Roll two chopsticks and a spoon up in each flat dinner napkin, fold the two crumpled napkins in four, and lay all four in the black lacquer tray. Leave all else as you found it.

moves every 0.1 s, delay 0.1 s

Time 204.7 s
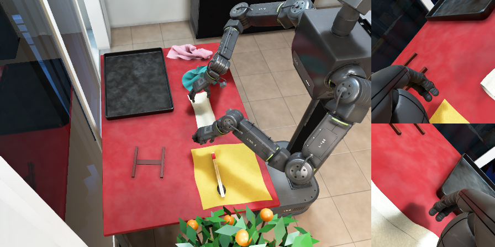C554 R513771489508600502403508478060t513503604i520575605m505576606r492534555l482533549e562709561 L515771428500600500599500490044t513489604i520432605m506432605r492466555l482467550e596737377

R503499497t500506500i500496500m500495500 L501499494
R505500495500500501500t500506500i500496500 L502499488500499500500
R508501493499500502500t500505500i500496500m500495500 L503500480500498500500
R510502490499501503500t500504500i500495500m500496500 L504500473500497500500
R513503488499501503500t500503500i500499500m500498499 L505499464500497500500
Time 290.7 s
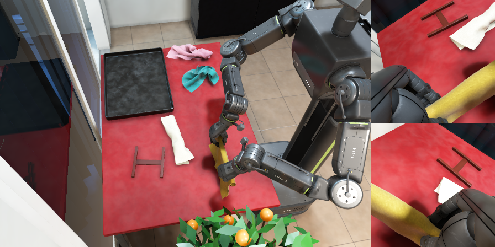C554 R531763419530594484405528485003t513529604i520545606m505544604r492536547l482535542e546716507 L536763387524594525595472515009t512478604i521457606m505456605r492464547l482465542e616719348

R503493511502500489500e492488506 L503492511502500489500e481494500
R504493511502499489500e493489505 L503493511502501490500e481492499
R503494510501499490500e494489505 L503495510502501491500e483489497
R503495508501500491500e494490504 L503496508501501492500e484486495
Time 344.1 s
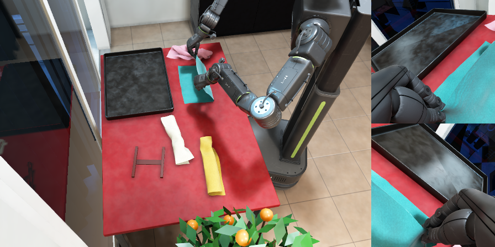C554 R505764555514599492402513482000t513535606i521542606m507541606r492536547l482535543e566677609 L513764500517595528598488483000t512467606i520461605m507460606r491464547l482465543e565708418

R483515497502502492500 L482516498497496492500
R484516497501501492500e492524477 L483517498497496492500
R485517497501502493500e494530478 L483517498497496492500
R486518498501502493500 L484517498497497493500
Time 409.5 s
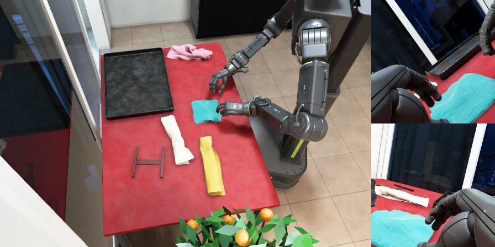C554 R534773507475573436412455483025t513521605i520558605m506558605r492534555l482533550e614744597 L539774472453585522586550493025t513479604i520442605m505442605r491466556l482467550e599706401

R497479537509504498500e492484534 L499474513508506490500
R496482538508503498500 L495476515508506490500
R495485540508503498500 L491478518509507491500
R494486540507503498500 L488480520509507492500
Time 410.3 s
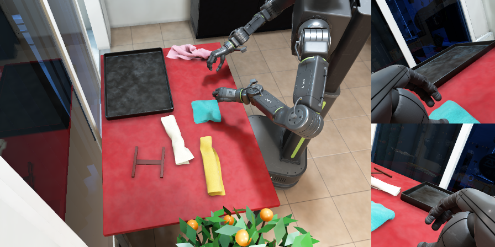C554 R530763534475585453409463482025t513521605i520558605m506558605r492534555l482533550e611731618 L533760485477587544594532486025t513479604i520442605m505442605r491466556l482467550e590698399

R494492541507502499500 L480488523507508494500
R494494541507502499500 L481490522507507494500
R494495539506502499500 L482492520506507495500
R495496536505501499500 L484493519505506496500
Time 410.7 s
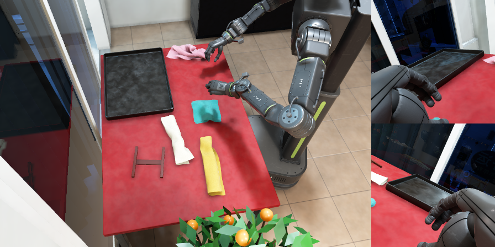C554 R528760548475589461408466481025t513521605i520558605m506558605r492534555l482533550e612724627 L527756493489584553594526480025t513479604i520442605m505442605r491466556l482467550e585701402

R495496531504501499500e500479517 L485493516504505496500
R496498527504501499500 L487494514504504497500
R496498523504501500500 L489495511504504497500
R498499519 L491497509503503498500
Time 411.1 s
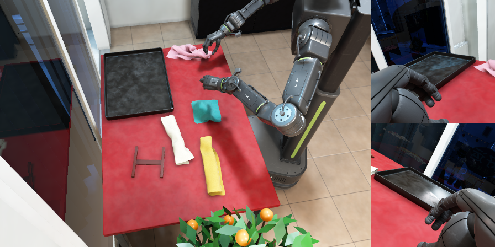C554 R526759559476591466407468481025t513521605i520558605m506558605r492534555l482533550e612718632 L521754499496582558594522475025t513479604i520442605m505442605r491466556l482467550e580702405

R499499515502500500500 L494497507502502498500
R499499511502500499500 L496498506
R499499507 L498498503501501499500
hold
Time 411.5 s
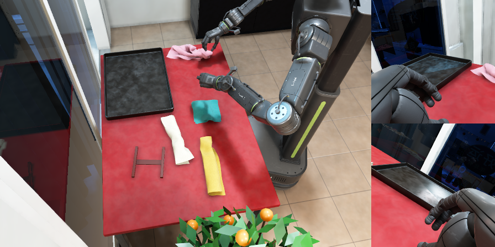C554 R525759564476592468407469480025t513521605i520558605m506558605r492534555l482533550e612715634 L519753502499580560594521473025t513479604i520442605m505442605r491466556l482467550e577703406

hold
hold
B500499500
B503491500
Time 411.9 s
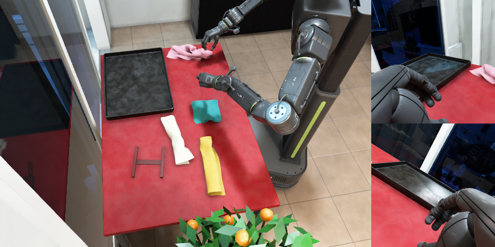C554 R525759565477592469407470480025t513521605i520558605m506558605r492534555l482533550e612715634 L519753502500580560594521473025t513479604i520442605m505442605r491466556l482467550e577702407

B509477500
B515462500
B518454500
L500499506 B518454499
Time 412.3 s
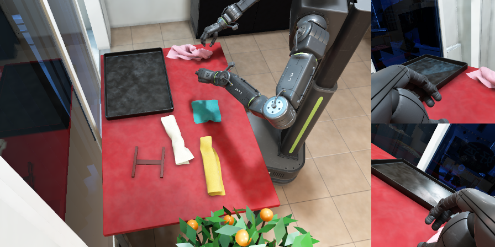C554 R523759579477592469407470480025t513521605i520558605m506558605r492534555l482533550e611715648 L517753515500580560594520473025t513479604i520442605m505442605r491466556l482467550e575703421

B514463499
B508479500
hold
hold
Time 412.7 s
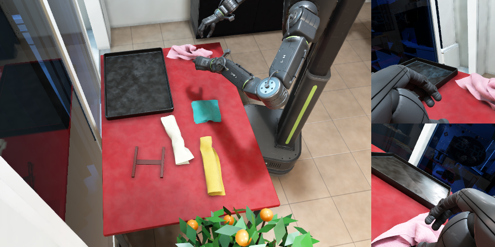C554 R522759591477592468407469480025t513521605i520558605m506558605r492534555l482533550e609715659 L515753528500580560594520472025t513479604i520442605m505442605r491466556l482467550e574702431

hold
hold
hold
hold
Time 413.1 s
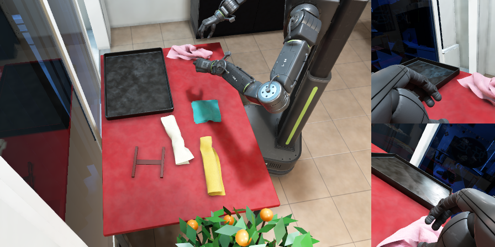C554 R522759589477592469407470480025t513521605i520558605m506558605r492534555l482533550e609715658 L515753526500580560594520473025t513479604i520442605m505442605r491466556l482467550e573702431

hold
hold
hold
hold
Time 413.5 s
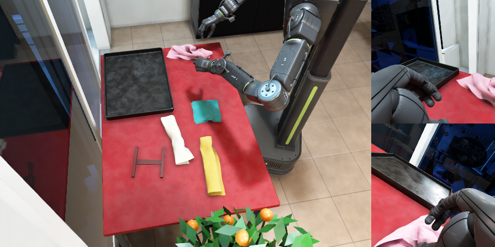C554 R522759589477592469407470480025t513521605i520558605m506558605r492534555l482533550e609715658 L515753526500580560594521473025t513479604i520442605m505442605r491466556l482467550e573702431

hold
R496499500t500497500i500503500m500503500
R490499498501500499500
R482500497502501498500i500502500
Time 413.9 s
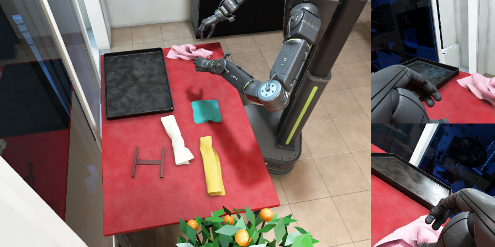C554 R521759589477592469407470480029t513519605i520560605m506560605r492534555l482533550e608715658 L515753526500580560594521473025t513479604i520442605m505442605r491466556l482467550e573702431

R475500497503501497500
R468501496504501497500
R464501495505501496500
R462503494506501496500
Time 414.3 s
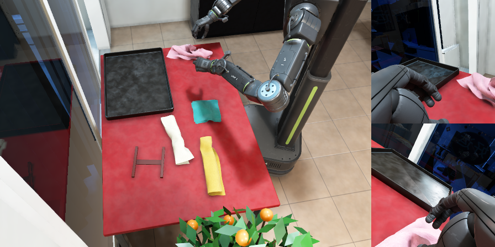C554 R511760588480594473405475480030t513518605i520561605m506561605r492534555l482533550e598715653 L515753526500580560594520473025t513479604i520442605m505442605r491466556l482467550e573702431

R462503494506502495500
R462505494506502495500
R462506494506501495500
R464510494507501495500
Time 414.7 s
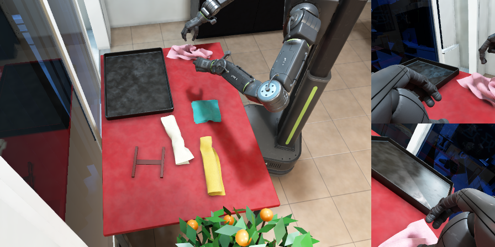C554 R497762586486597480404482480030t513518605i520561605m506561605r492534555l482533550e585713645 L515753526500580560594520473025t513479604i520442605m505442605r491466556l482467550e573702431

R466513494507501496500
R471516495507501496500e471494468
R475517495506501497500
R480516496505501497500
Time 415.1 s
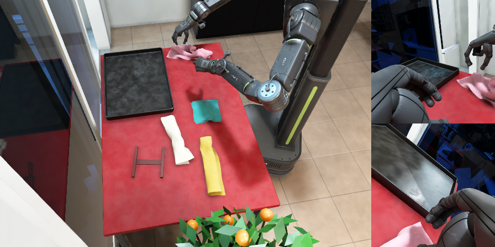C554 R486767585492599488403489479030t513518605i520561605m506561605r492534555l482533550e575711634 L515753526500580560594520473025t513479604i520442605m505442605r491466556l482467550e574702431

R484516497504501498500
R487514498504500498500
R490513498503500498500
R493509498
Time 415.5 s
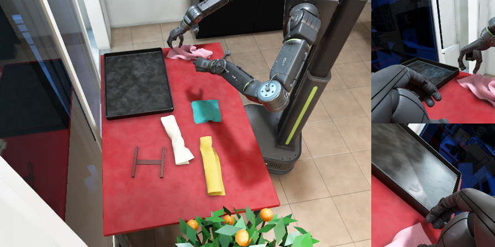C554 R481773584495600492402493479030t513518605i520561605m506561605r492534555l482533550e570711626 L515753526500580560594520473025t513479604i520442605m505442605r491466556l482467550e574702431

R495507499502500499500
hold
hold
hold
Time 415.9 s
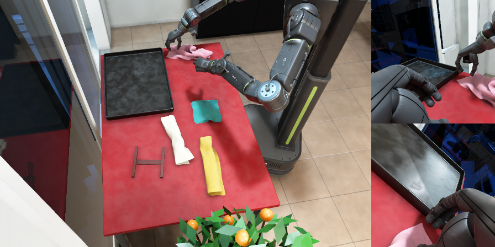C554 R479775583496600494402495479030t513518605i520561605m506561605r492534555l482533550e569711623 L515753526500580560594520473025t513479604i520442605m505442605r491466556l482467550e574702431

hold
R498503500501498499500
R495507500503496499500
R493511499504494498500
R494512499504494498500
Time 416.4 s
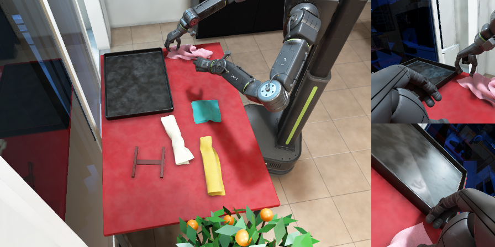C554 R478777583498600496403497475030t513518605i520561605m506561605r492534555l482533550e567711618 L515753526500580560594520473025t513479604i520442605m505442605r491466556l482467550e574702431

R495513500503494498500
R497514500503496499500
R499514500
R501514500501499500500
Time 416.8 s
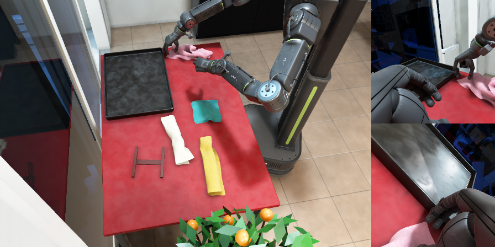C554 R476782583500600500405500470030t513518605i520561605m506561605r492534555l482533550e565711610 L515753526500580560594520473025t513479604i520442605m505442605r491466556l482467550e574702431

R502512501
R503509501
R503505501
hold
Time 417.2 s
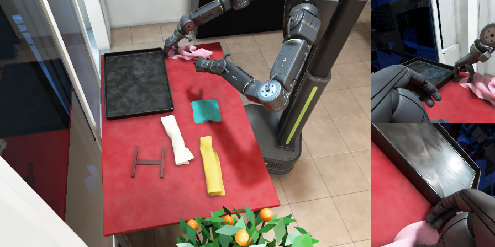C554 R476786583500600500405500470030t513518605i520560605m506561605r492534555l482533550e564712605 L515753526500580560594521473025t513479604i520442605m505442605r491466556l482467550e574702431

hold
hold
Rt500504500i500497500m500497500
Rt500506500i500495500m500495500
Ri500495500
